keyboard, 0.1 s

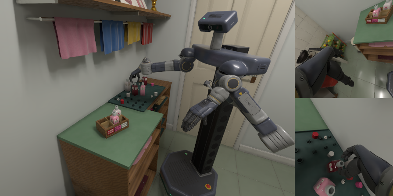R -106 526 1401, 0 100 0, -99 0 -10, 37, tips 15 21 125, 23 72 125, 7 73 125, -10 41 66, -21 39 60. L 238 413 560, 0 100 0, 96 0 28, 96, tips 15 12 123, 21 -106 124, 4 -106 125, -13 -107 122, -28 -104 102. Base. Camera 678, 2 45 89, 100 -4 0

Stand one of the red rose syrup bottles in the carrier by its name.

R> f5 x1
